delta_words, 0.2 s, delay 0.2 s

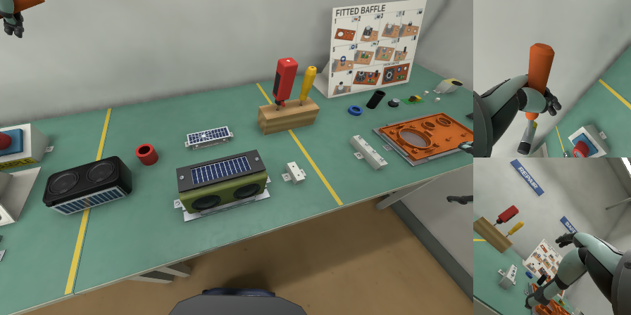R 456 314 195, -23 58 78, -16 -82 55, 81, tips 13 -21 97, 18 100 98, 3 100 99. L -487 137 454, -34 93 -15, 40 0 -92, 0, tips 12 -56 94, 17 -32 99, 4 -29 96. Base. Head 2 37. Camera 436, -1 80 61, 100 1 0

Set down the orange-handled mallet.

R near 1 tipaway 0t499499500i500500500m500500500 L right 32 down 81 away 29 ccw 1 tipleft 1t508490493i499514491m500504498 B500500500
